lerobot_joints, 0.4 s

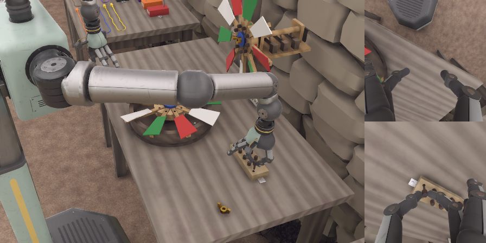R joints 96 43 -122 58 -68 22 -7, 616 -439 77, -2 6 -100, -43 90 7, 9, tips 0 -15 144, 23 89 140, 0 12 146, -23 90 139. L joints 114 74 -119 135 -78 1 73, 362 321 142, 1 -6 -100, -24 97 -6, 65, tips 0 42 145, 23 -103 129, 0 -41 146, -23 -102 129. Torso joints 748. Base. Camera -103 -1148 1049, 40 66 -63, 86 -51 1
{"right_j1.pos": 96.1, "right_j2.pos": 42.7, "right_j3.pos": -121.9, "right_j4.pos": 58.4, "right_j5.pos": -68.1, "right_j6.pos": 21.9, "right_j7.pos": -7.3, "right_grip.pos": 7, "right_thumb_x.pos": 0.0, "right_thumb_y.pos": -14.8, "right_thumb_z.pos": 144.0, "right_index_x.pos": 23.0, "right_index_y.pos": 88.6, "right_index_z.pos": 139.7, "right_middle_x.pos": 0.0, "right_middle_y.pos": 11.9, "right_middle_z.pos": 145.8, "right_ring_x.pos": -23.0, "right_ring_y.pos": 89.9, "right_ring_z.pos": 139.3, "left_j1.pos": 114.0, "left_j2.pos": 74.2, "left_j3.pos": -119.4, "left_j4.pos": 135.4, "left_j5.pos": -77.7, "left_j6.pos": 1.4, "left_j7.pos": 73.5, "left_grip.pos": 52, "left_thumb_x.pos": 0.0, "left_thumb_y.pos": 42.2, "left_thumb_z.pos": 144.8, "left_index_x.pos": 23.0, "left_index_y.pos": -102.8, "left_index_z.pos": 129.0, "left_middle_x.pos": 0.0, "left_middle_y.pos": -40.7, "left_middle_z.pos": 146.5, "left_ring_x.pos": -23.0, "left_ring_y.pos": -102.3, "left_ring_z.pos": 129.2, "t1.pos": 747.7, "forward.pos": 0.0, "left.pos": 0.0, "turn_left.pos": 0.0}

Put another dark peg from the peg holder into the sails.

{"right_j1.pos": 100.9, "right_j2.pos": 42.3, "right_j3.pos": -118.7, "right_j4.pos": 75.2, "right_j5.pos": -70.7, "right_j6.pos": 16.6, "right_j7.pos": 7.7, "right_grip.pos": 0, "right_thumb_x.pos": 0.0, "right_thumb_y.pos": -7.8, "right_thumb_z.pos": 141.4, "right_index_x.pos": 23.0, "right_index_y.pos": 84.1, "right_index_z.pos": 143.0, "right_middle_x.pos": 0.0, "right_middle_y.pos": 1.4, "right_middle_z.pos": 141.7, "right_ring_x.pos": -23.0, "right_ring_y.pos": 85.1, "right_ring_z.pos": 141.7, "left_j1.pos": 114.4, "left_j2.pos": 74.3, "left_j3.pos": -119.2, "left_j4.pos": 135.5, "left_j5.pos": -78.1, "left_j6.pos": 1.9, "left_j7.pos": 73.7, "left_grip.pos": 52, "left_thumb_x.pos": 0.0, "left_thumb_y.pos": 41.7, "left_thumb_z.pos": 144.7, "left_index_x.pos": 23.0, "left_index_y.pos": -102.8, "left_index_z.pos": 129.1, "left_middle_x.pos": 0.0, "left_middle_y.pos": -41.0, "left_middle_z.pos": 146.5, "left_ring_x.pos": -23.0, "left_ring_y.pos": -102.0, "left_ring_z.pos": 129.7, "t1.pos": 744.0, "forward.pos": 0.0, "left.pos": 0.1, "turn_left.pos": 0.0}
